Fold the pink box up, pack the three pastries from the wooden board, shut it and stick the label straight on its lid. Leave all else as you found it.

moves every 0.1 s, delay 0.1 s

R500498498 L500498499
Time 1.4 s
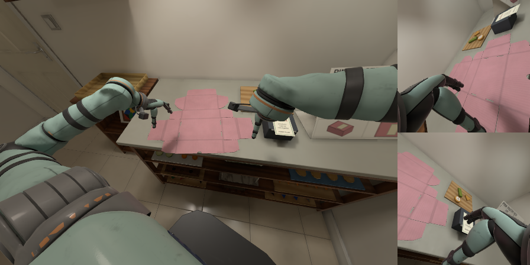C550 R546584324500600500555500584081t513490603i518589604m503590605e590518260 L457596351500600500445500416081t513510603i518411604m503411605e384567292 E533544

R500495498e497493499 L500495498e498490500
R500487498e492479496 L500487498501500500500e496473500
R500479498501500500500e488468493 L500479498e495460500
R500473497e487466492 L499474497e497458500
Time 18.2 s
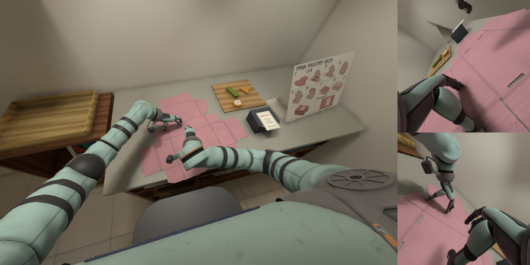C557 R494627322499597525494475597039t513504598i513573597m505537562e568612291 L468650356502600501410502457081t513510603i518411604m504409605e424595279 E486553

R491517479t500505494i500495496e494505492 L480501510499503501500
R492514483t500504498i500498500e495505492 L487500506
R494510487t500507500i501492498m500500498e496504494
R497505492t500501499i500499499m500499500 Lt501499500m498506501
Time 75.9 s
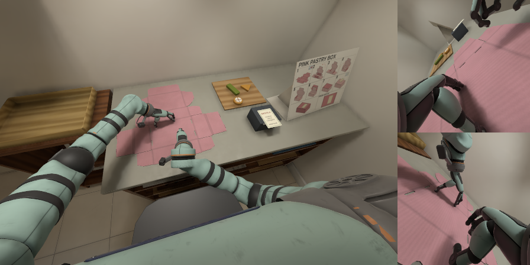C557 R486635323498597524491476597029t513511590i513568591m505537562e555623264 L460646358502600502409503458081t514510602i518411604m503411605e419589282 E486553

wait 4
Lm502506503
hold
Lt498495501
hold
R500500500
R504506488
R509513476500499500500
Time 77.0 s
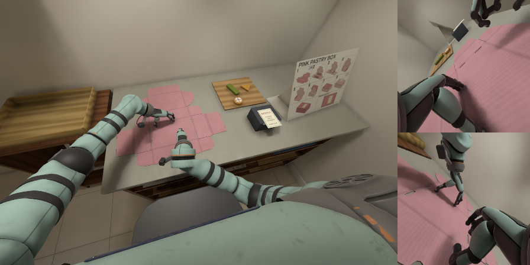C557 R486635323498597524491476597029t513511590i513568591m505537562e555623264 L460646358502600503409503458081t514510602i518411604m503410605e419589282 E486553

R509522477e521502487 Lt498495501
R506528485e518501494
R503524495499500500500 Lm502507502
R501515502
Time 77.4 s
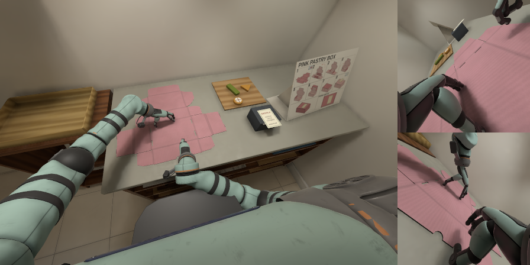C557 R489644314498597525491475596029t513511590i513568591m505537562e562624258 L460646359502600503409503458081t513509602i518411604m503410605e419589282 E486553

R500508503
R499502503
R499502506
R498502510
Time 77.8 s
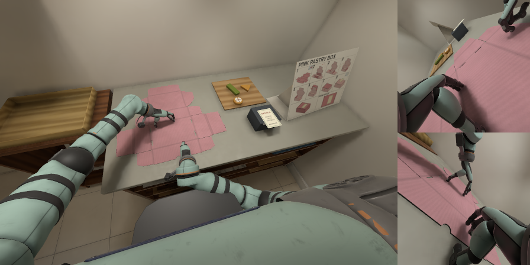C557 R489648314498597524491476597029t512511590i513568591m505537562e563624259 L460646358502600503409503458081t513509602i518411604m503410605e419589282 E486553

R496501514 Lt499496500
R496501517t501499500
R497501513
Rt502501500 Lm503507502
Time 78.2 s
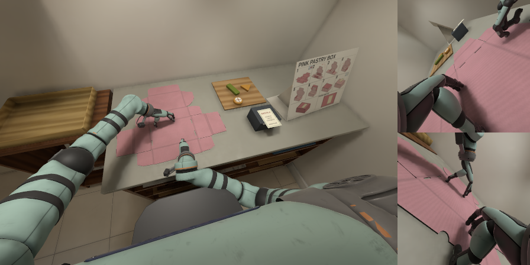C557 R488648318498597524490476597030t512510591i513568591m505537562e561624261 L460646359502600503409503458081t513509602i518411604m503410605e419589282 E486553

R499500507t502503500
R500496507t503504499
R499490508t503505499e498499504 Lt500496501
R498485508t502506498e496499505 Lt500496501m504508502
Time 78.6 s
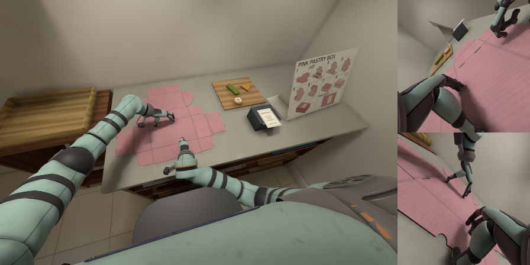C557 R488647319498597524490476597033t512506592i513568591m505537562e561624262 L460646359502600503409503458081t512509602i518411604m502410605e419590282 E486553

R498482510t503507497e493499505
R497481512t503508497
R496481515t503509496 Lm505508502
R495483518t503509496
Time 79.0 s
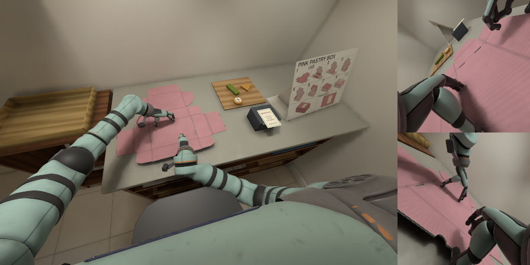C557 R487640321497597524490476597033t512507592i513568591m505537562e558624263 L460646359502600503409503458081t512509602i518411604m502410605e419589283 E486553

R496490515 Lt501496501
Rt503506497 Lt502496501m506508502
R498503508
hold
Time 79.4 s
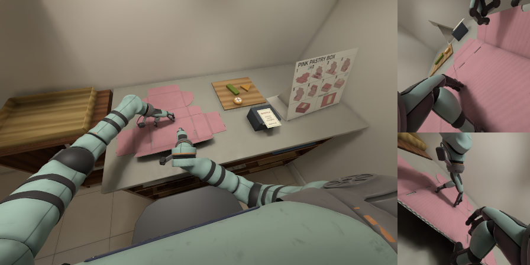C557 R487634324497597524490476597026t513514589i513568591m505537562e555623265 L460646359502600503409503458081t512509602i518411604m503410605e419589283 E486553

Rt503500499
Rt503498500
Rt503497500 Lt502497500
Rt503496500 Lt503497500
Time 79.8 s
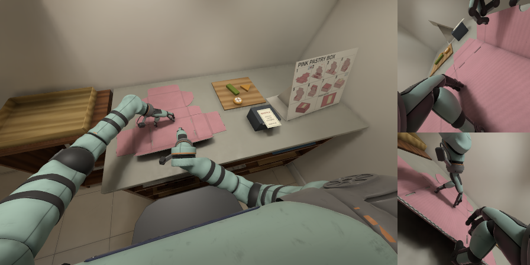C557 R486634324498597524490476597024t513516589i513568591m505537562e554623265 L460646359502600503409503458081t512509602i518411604m503410605e419589283 E486553

Rt503497500
Rt503497500
hold
R499504506 Lm506509502
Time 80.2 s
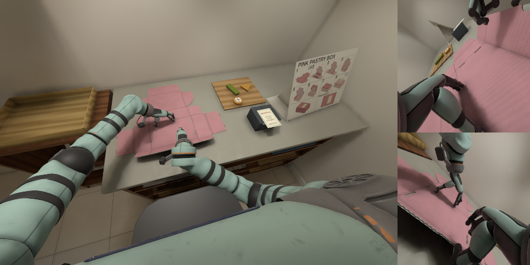C557 R486634324498597524490476597029t512511590i513568591m505537562e554623265 L460646359502600503409503458081t512509602i518411604m503410605e419589283 E486553

hold
Rt504501499
Lt503496501
Rt504502499 Lm505509502
hold
Rt504503499
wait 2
Rt504503499 Lm504509502
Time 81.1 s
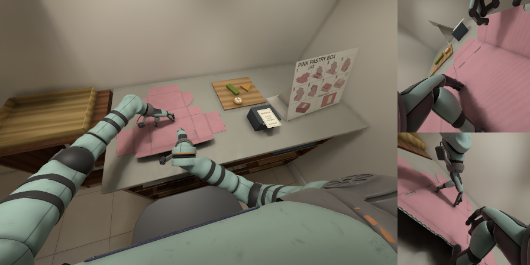C557 R487634324498597524490476597030t513509591i513568591m505537562e555623265 L460646359502600503409503458081t513509602i518411604m504410605e419589283 E486553

hold
Rt504503499
Rt504503499
hold
Rt504503499
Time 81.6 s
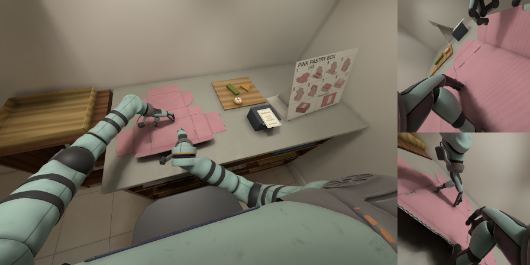C557 R487634324498597524490476597030t513510591i513568591m505537562e555623265 L460646359502600503409503458081t513509602i518411604m504410605e419589283 E486553

hold
Lt504496501m503509503
hold
hold
hold
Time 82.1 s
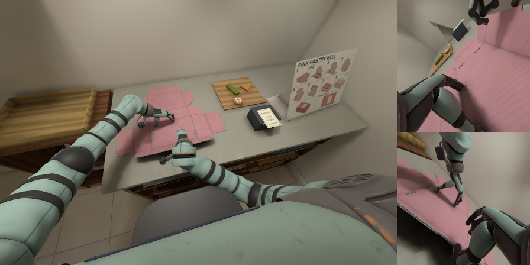C557 R487634324498597524490476597029t513511590i513568591m505537562e555623265 L460646359502600503409503458081t513509602i518411604m504410606e419589283 E486553

hold
hold
hold
Lt504497500m503508502
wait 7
Rt504502499 Lt504496501
Lm502508501
hold
hold
Rt504501499
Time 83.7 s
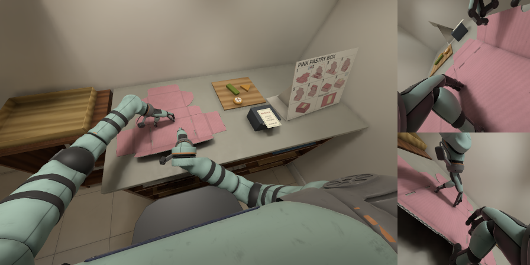C557 R487634324498597524490476597029t513511590i513568591m505537562e555623265 L460646359502600503409503458081t512509602i518411604m503410605e419589283 E486553

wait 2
Lm503508503
R500507500
R506513485
R510520476500499500500e522503484
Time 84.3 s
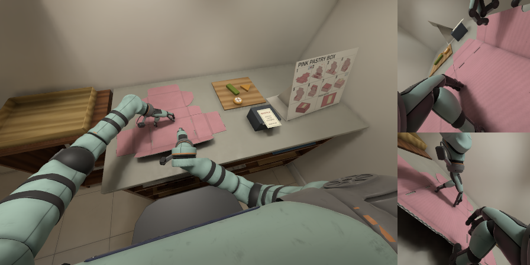C557 R487635323498597524490476597029t513511590i513568591m505537562e555623264 L460646359502600503409503459081t512509602i518411604m504410605e419589283 E486553

R509526479t498499500e522501489
R505527487t497498500e515500494
R502520496t497498500e508500500
R499511504t498499500 Lt503496501m501509503
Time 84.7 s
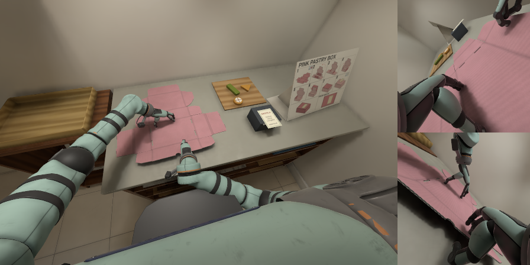C557 R490646314497597524489476596028t515512590i513568591m505537562e564624259 L460646358502600503409503459081t514509602i518411604m505410605e419589282 E486553

R498504508
R497501510 Lm500508503
R497501511
R498500510 Lt503496501
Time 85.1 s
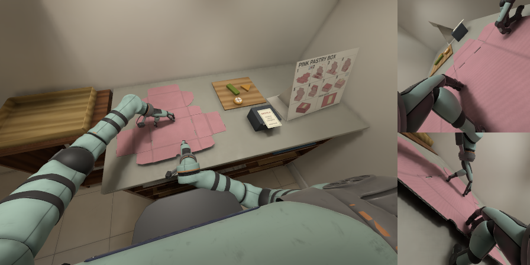C557 R490648316498597524489476596029t513511590i513568591m505537562e564624261 L460646359502600503409503459081t513509602i518411604m504411605e419589282 E486553

R498499510
R497494510
R498485508
R498477510 Lm500507502
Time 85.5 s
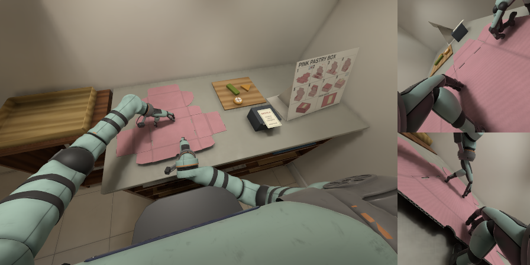C557 R488647320498597524489476597029t513511590i513568591m505537562e562624263 L460646358502600503409503459081t513510602i518411604m504411606e419589282 E486553

R497473517e489498511
R496473524e488496518 Lt503497500
R497479531
R499487536 Lt504497500
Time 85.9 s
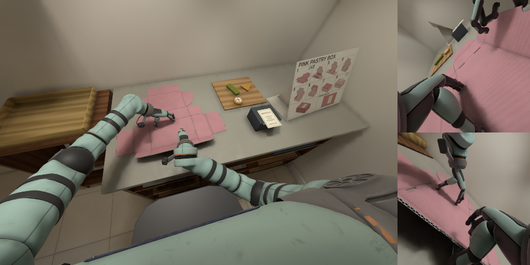C557 R487637326497597524489476596030t513510591i513568591m505537562e557623267 L460646358502600503409503459081t513509602i518411604m504411606e419589282 E486553

R501495538e501490531
R503502537e509487535 Lm501507502
R504508534t499502499e509489528
R502512528t498502499e506492519
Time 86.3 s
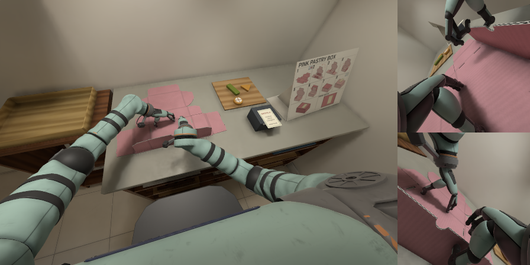C557 R487634341498597524489476596031t514509591i513568591m505537562e557619280 L460646358502600503409503459081t513509602i518411604m504410605e419589282 E486553

R500514521e503494513 Lm500507502
R498515516e501495509
R498515512t499502500e501497507 Lt503496501
R499516511 Lt504496501
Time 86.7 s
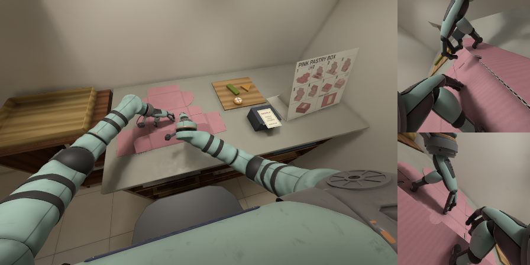C557 R487638350497597524489476597030t512510591i513568591m505537562e557616287 L460646359502600503409503459081t513509602i518411604m503410605e419589283 E486553

R500515510
hold
Rt502502499 Lm504508502
hold
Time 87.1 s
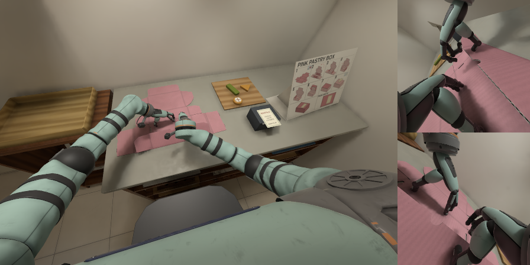C557 R486639352497597523489477597030t511510591i513568591m505537562e556615289 L460646359502600503409503459081t511508602i518411604m501410605e419589284 E486553

Rt503502499
Rt503502500 Lt506497501m505509501
hold
Rt504503500
Lt506497501m505509502
hold
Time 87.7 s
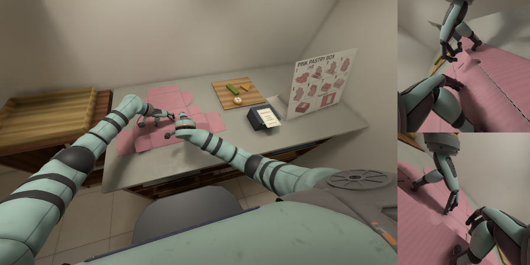C557 R486639352497597522489478597030t512510591i513568591m505537562e556615289 L460646359501600503409502458081t511509602i518411604m503410604e419589284 E486553

hold
hold
Rt504503499 Lt506498501
Lt506498500
Rt505504499 Lm505509503
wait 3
R500512509502501501500
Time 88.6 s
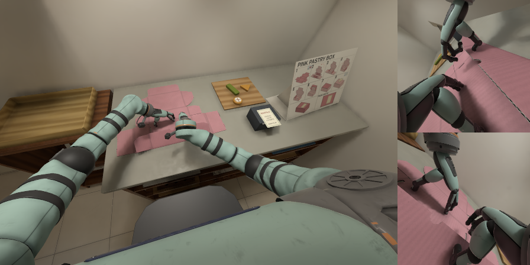C557 R486639352497597522489478597029t512511590i513568591m505537562e556615289 L460646359502600503409503458081t512509602i518411604m503410605e419589284 E486553

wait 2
Lm504509502
hold
Rt505503500
Lt506497501
R501506505
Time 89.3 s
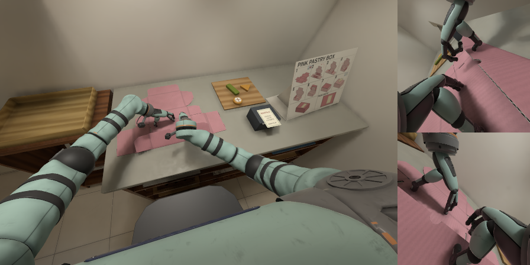C557 R486639352497597523489477597029t513510591i513568591m505537562e556615289 L460646359502600503409503458081t512509602i518411604m503410605e419589284 E486553

R503497497e505502497
R506487485e511502496 Lt505497501
R512480472e513505488
R518475468e512509480
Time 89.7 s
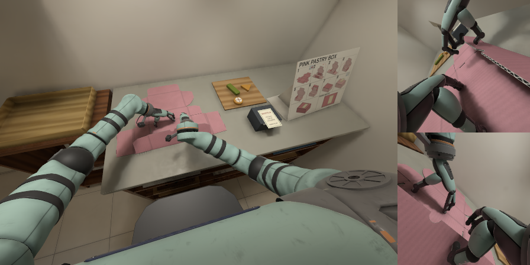C557 R489635345497597524489476597027t517512591i513568591m505537562e559616285 L460646358502600502409503459081t515510602i518411604m507412605e419589281 E486553

R524473471t500500499e512509478 Lt501496501m501507503
R523480487500497499500t498499500e515504487
R517489508500491499500t496498500e521496505 Lm501507502
R512496525500486499500t496498500 Lt502497500m500507502
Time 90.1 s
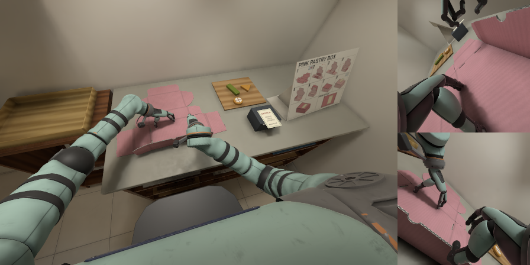C557 R498625337496597524485475596027t516513590i513568591m505537562e565619279 L460646359502600503409503459081t514509602i518411604m506411606e419589282 E486553

R509501534500483499500 Lt502497500
R507502537499481500500t499499500 Lm500506502
R507502538499481501500 Lm499506502
R507502538500481501500
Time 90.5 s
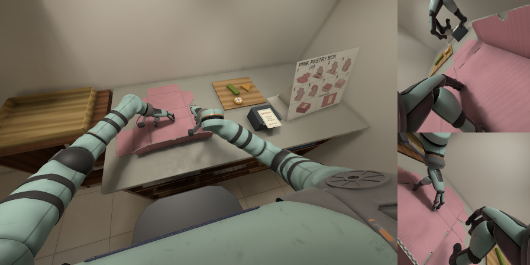C557 R501625351491597522460476589029t513511590i513568591m505537562e578610290 L460646358502600503409503459081t514510602i518411604m505411605e419589282 E486553

R507502538500481500500
R507503539500481500500
R506503538499481501500 Lm499505503
R507503538499481501500 Lt502496501
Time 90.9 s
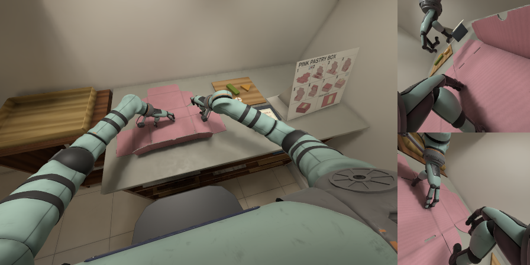C557 R504627368485597518436476574029t513511590i513568591m505537562e587597302 L460646358502600503409503459081t514510602i518411604m505411605e419589282 E486553

R507504538500482501500 Lm499505502
R507508534500485501500
R506514527500489500500 Lm498505502
R503523517500493500500 Lm498504502
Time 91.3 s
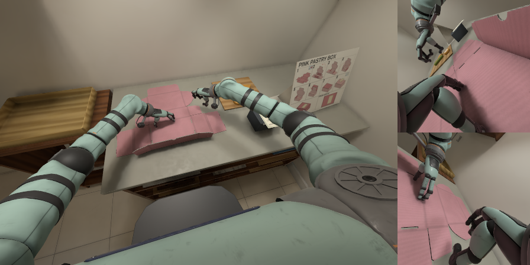C557 R507630382480597513420476556029t513511590i513568591m505537562e585585312 L460646358502600503409503459081t514510602i518411604m504411605e419589282 E486553

R502531508501496500500
R502532504
R501530502500500500500
R500521501 Lm498504502
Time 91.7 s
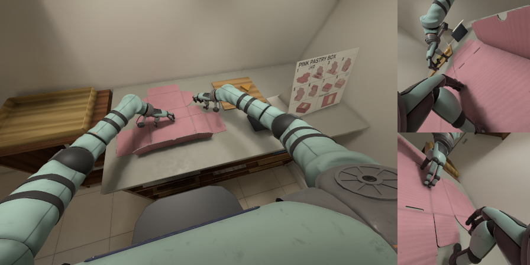C557 R508642386479597513418475551029t513511590i513568591m505537562e578589313 L460646358502600502409503459081t513509602i518411604m504411605e419589282 E486553

R500509500
Lm498503502
Lt502497500
hold
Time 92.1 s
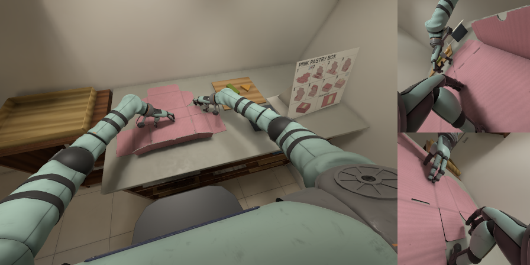C557 R508646386479597513418475551029t513511590i513568591m505537562e575591312 L460646358502600502409503459081t513509602i518411604m504411605e419589282 E486553

hold
hold
Lm498503502
hold
Lt502496501
Lm498502502
hold
hold
hold
hold
Lm497502502
hold
hold
hold
Lt503496501
hold
hold
hold
Lt503497501m498501502
hold
hold
Lt503497500
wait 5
Lm498501501
hold
hold
Lt504497501
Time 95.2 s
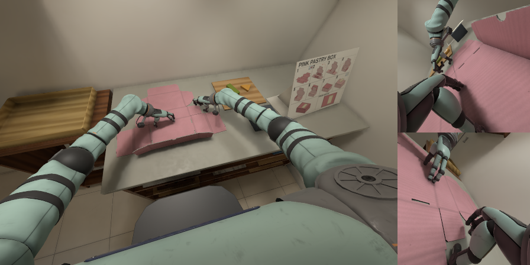C557 R508646386479597513418475551029t513511590i513568591m505537562e575591312 L460646358502600502409503460081t513509602i518411604m504410605e419589282 E486553

hold
Lm497500502
hold
hold
hold
hold
hold
hold
Lt503498500
hold
Lm497500501
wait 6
R499489501 Lt504497501
R498475501
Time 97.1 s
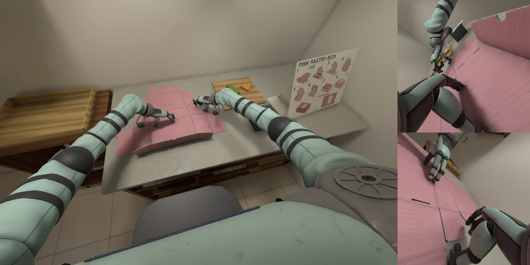C557 R508646386479597513418475551029t513511590i513568591m505537562e575591312 L460646358502600502409503460081t513509602i518411604m503410605e419589282 E486553

R498464501
R498459500 Lm497499501
R497463493500503500500
R495471486500507500500
